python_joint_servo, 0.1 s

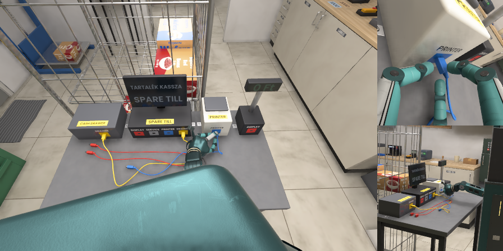R joints -80 -3 104 -11 -36 104, 275 440 51, 81 47 -34, 56 -79 23, 25, tips 0 -20 153, 18 10 152, -18 10 152. Torso joints 639. Base. Head 74 54. Camera 49 70 724, 16 56 -81, 96 -27 0
arm.servo_j([-1.400, -0.059, 1.820, -0.184, -0.626, 1.815])
arm.gripper.move(0.025)
arm.move_thumb(0.000, -0.020, 0.153)
arm.move_index(0.018, 0.010, 0.152)
arm.move_middle(-0.018, 0.010, 0.152)
torso.move(0.639)
base.move(0.000, 0.000, 0.000)
head.move(1.299, 0.949)

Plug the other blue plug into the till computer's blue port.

arm.servo_j([-1.454, -0.090, 1.891, -0.252, -0.677, 1.887])
arm.move_thumb(0.000, -0.021, 0.153)
arm.move_index(0.019, 0.011, 0.152)
head.move(1.297, 0.949)
